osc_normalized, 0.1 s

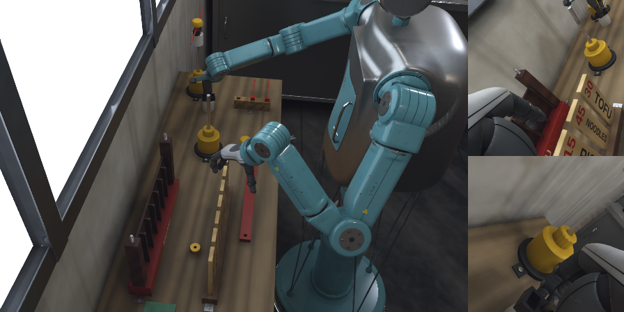R 552 -349 66, 0 0 -100, 31 -95 0, 19, tips 16 29 124, 21 63 125, 4 63 126. L 398 230 228, 0 0 -100, -82 57 0, 96, tips 15 12 123, 21 -106 124, 4 -106 125. Base. Camera 349 1058 1065, 5 -74 -68, -99 -10 4

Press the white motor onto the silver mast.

[-0.001, 0.043, 0.092, 0.000, 0.002, 0.084, 0.92, 0.000, 0.000, 0.000, 0.000, 0.000, 0.000, 0.000, 0.000, 0.000, 0.000, 0.000, 0.000, 0.000, 0.000, 0.000, -1.00, 0.000, 0.000, 0.000, 0.000, 0.000, 0.000, 0.000, 0.000, 0.000, 0.000, 0.000, 0.000]
